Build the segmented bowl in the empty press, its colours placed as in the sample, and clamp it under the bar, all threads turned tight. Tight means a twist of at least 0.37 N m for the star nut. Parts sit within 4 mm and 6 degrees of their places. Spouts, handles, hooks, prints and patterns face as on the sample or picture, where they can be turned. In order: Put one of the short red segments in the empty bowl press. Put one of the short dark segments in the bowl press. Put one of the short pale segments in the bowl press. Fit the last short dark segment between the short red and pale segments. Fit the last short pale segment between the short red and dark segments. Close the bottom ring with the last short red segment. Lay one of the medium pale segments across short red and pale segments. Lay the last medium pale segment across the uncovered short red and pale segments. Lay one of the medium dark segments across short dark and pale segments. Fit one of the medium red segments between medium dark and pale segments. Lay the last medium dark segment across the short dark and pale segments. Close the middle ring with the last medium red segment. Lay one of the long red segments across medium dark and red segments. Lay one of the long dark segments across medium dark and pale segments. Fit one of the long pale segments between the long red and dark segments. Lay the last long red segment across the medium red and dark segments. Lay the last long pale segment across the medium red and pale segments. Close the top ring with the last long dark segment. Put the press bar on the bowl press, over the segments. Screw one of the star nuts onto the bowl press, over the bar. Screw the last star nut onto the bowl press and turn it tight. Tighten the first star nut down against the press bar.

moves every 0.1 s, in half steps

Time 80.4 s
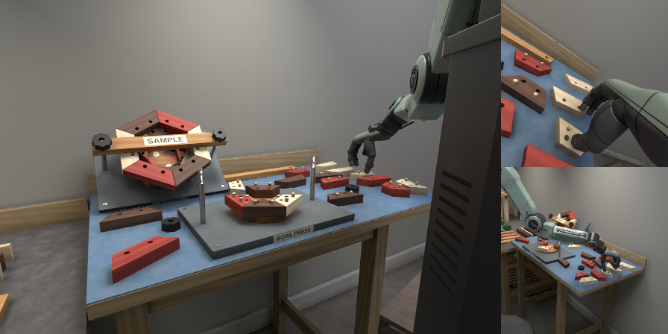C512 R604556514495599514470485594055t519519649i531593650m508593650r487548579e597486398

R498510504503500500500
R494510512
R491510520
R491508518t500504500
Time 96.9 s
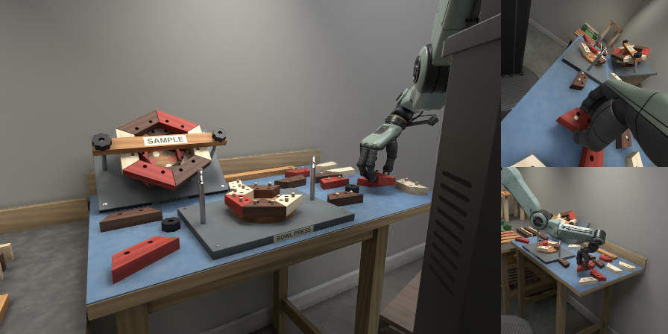C512 R599553471500600500406500466036t520528648i530583650m508583649r487549573e600480406

R404484544500496500500
R402486538500496500500i498478494r500501497
R400486532501496502500
R399484525501496502500
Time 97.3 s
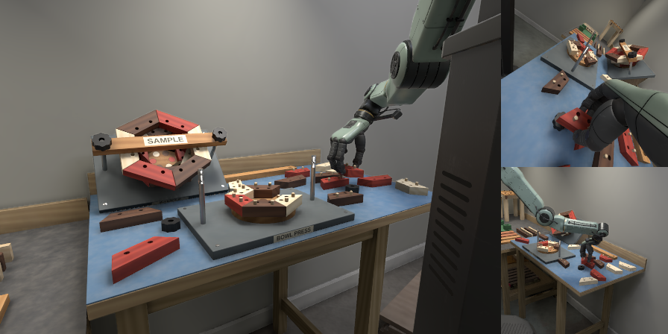C512 R577550480501600500407501463036t520527648i530582650m508583649r487550569e591477413

R397484516501496502500t503540486r500501498
R398484501501494502500
R398482485501494502500
R404482464500494503500
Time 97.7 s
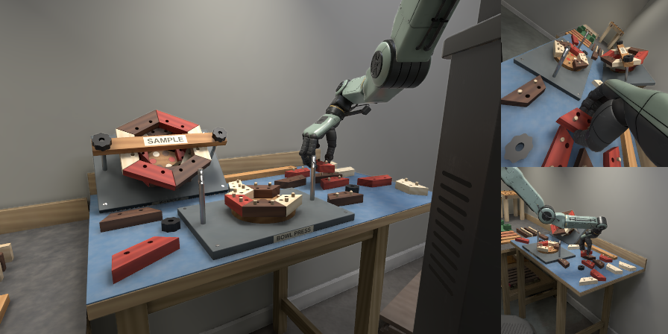C512 R554546481501600500409501460036t519527648i530582650m508583649r487551567e581478413

R415482446500494503500
R426482428500494500500
R436484418500496500500
R445486410500496503500
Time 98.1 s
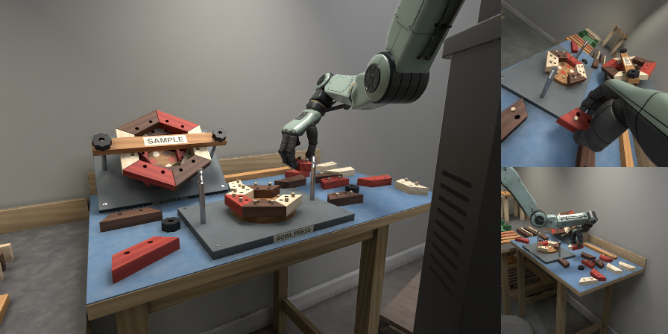C512 R537542466501600501410501456036t519527648i530582650m508583649r487551567e574487399

R454486406498496501500
R462486402498496501500
R466490401498496501500
R471498407498496501500
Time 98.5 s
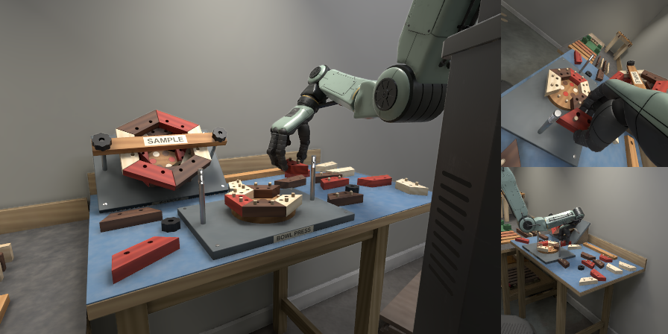C512 R527539444501600501412501453036t519527648i530582650m508583649r487551567e573495381

R475506418498496501500
R480518434
R487528452497498500500
R492530468
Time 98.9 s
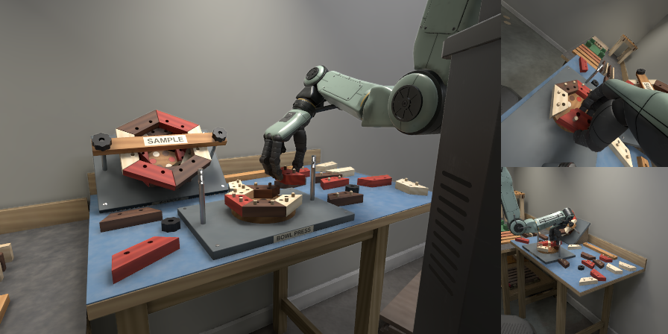C512 R523542429501600501413501451036t519527648i530582650m508583649r487551567e575498368

R496524483498498501500
R498512491
hold
hold
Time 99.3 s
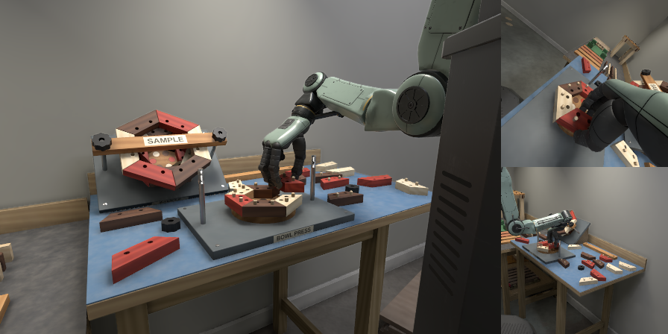C512 R522546426500600500413500450036t519527648i530582650m508583649r487551567e575499366

hold
hold
R498506501498502501500
R497510500497504503500
R496514498498504501500
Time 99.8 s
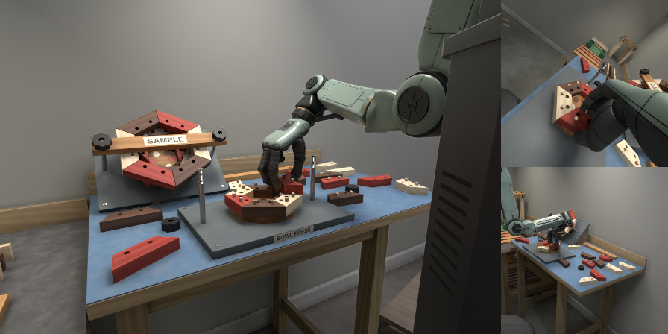C512 R522547426499600498412499452036t519527648i530582650m508583649r487551567e575499366

R496516498
R499514498
R500510500
R500508500
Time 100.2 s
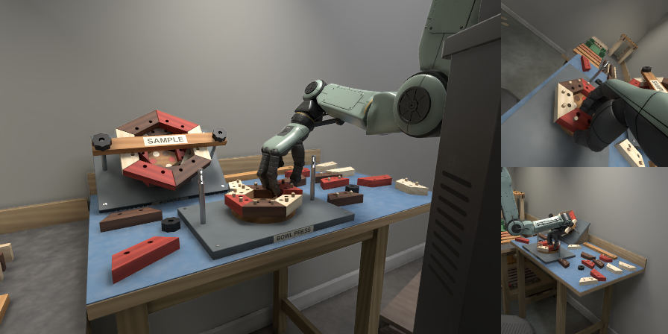C512 R521550426499600499412499452036t519527648i530582650m508583649r487551567e575499365

R500510500
R500512500
R500514500
R500514500
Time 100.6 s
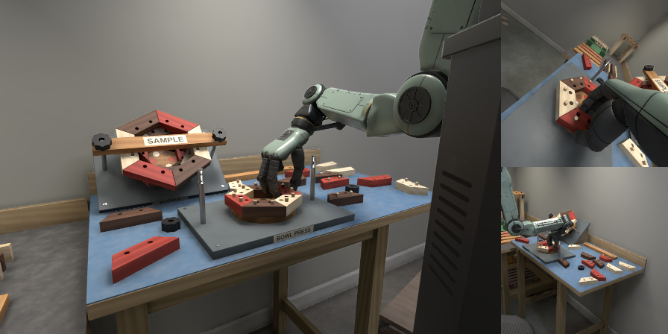C512 R521553426499600499412499452036t519527648i530582650m508583649r487551567e575499365

R501512502
R503510500
hold
hold
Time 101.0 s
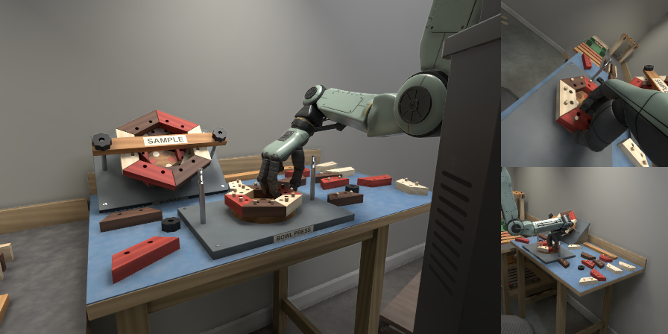C512 R521553426499600499412499452036t519528648i530582650m508583649r487551567e575499365

R501508502t502521495i499489497m500490497
R501506502t499500500i500499500m500499500
R502504499t500499500i500501500m500501500
R502502499
Rt500500499i500501500
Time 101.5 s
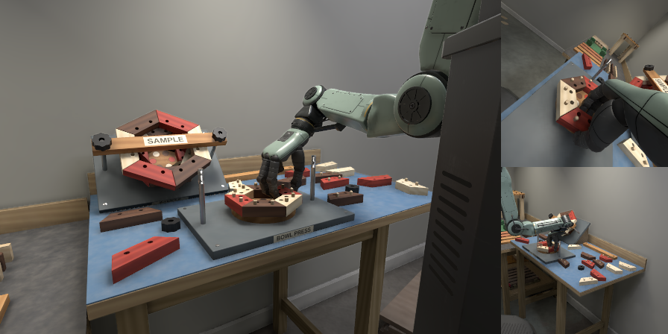C512 R521554426499600499412499452040t518525648i531584650m508585650r487551567e576499365

R501498502m500501500
R500496500t500496500i500505500m500504500r500500501
R500492500t501492501i500509500m500509500r500498506
R499474506500502500500i500510500m500510500
